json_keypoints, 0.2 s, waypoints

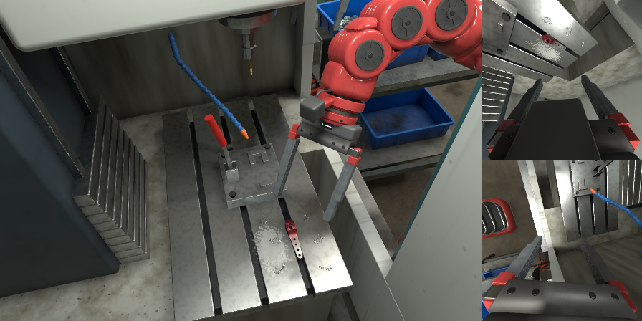R 683 -191 233, 24 15 -96, 94 -27 20, 80. L 814 170 136, 42 40 -82, -69 73 0, 80. Camera 932 490 619, -6 -66 -75, -98 18 -9
{"right": {"points": [653.7, -208.6, 347.6, 635.7, -177.4, 222.7, 730.0, -204.5, 242.4]}, "left": {"points": [763.9, 122.9, 233.9, 779.8, 206.7, 135.8, 848.3, 133.9, 135.6]}}

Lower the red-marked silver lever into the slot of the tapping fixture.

{"right": {"points": [653.4, -208.0, 337.2, 635.5, -177.0, 212.3, 729.7, -204.1, 232.0]}, "left": {"points": [763.7, 122.4, 223.5, 779.7, 206.2, 125.4, 848.2, 133.3, 125.3]}}
